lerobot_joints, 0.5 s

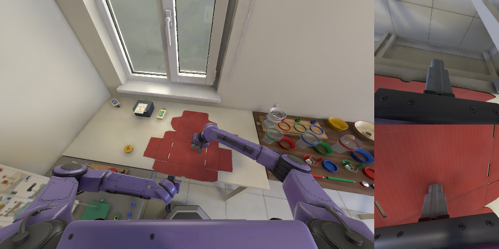R joints 50 31 106 87 -92 -71 78, 507 -39 16, 8 41 -91, 14 90 41, 0. L joints 49 40 73 127 -138 -94 121, 306 74 -11, 40 -7 -91, 16 99 0, 0. Torso joints 815. Base. Head 0 52. Camera 124 0 725, 62 0 -78, 0 -100 0
{"right_j1.pos": 49.8, "right_j2.pos": 31.4, "right_j3.pos": 106.0, "right_j4.pos": 87.3, "right_j5.pos": -91.8, "right_j6.pos": -71.0, "right_j7.pos": 78.4, "right_grip.pos": 0, "left_j1.pos": 49.2, "left_j2.pos": 40.0, "left_j3.pos": 73.3, "left_j4.pos": 126.8, "left_j5.pos": -138.2, "left_j6.pos": -94.3, "left_j7.pos": 121.3, "left_grip.pos": 0, "t1.pos": 815.3, "forward.pos": 0.0, "left.pos": 0.0, "turn_left.pos": 0.0, "pan.pos": -0.1, "tilt.pos": 51.6}

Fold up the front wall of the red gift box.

{"right_j1.pos": 49.6, "right_j2.pos": 30.7, "right_j3.pos": 105.6, "right_j4.pos": 85.8, "right_j5.pos": -91.6, "right_j6.pos": -70.8, "right_j7.pos": 77.6, "right_grip.pos": 0, "left_j1.pos": 52.4, "left_j2.pos": 41.4, "left_j3.pos": 74.2, "left_j4.pos": 127.5, "left_j5.pos": -136.7, "left_j6.pos": -92.4, "left_j7.pos": 118.0, "left_grip.pos": 0, "t1.pos": 814.7, "forward.pos": 0.0, "left.pos": 0.0, "turn_left.pos": 0.0, "pan.pos": 0.0, "tilt.pos": 51.6}
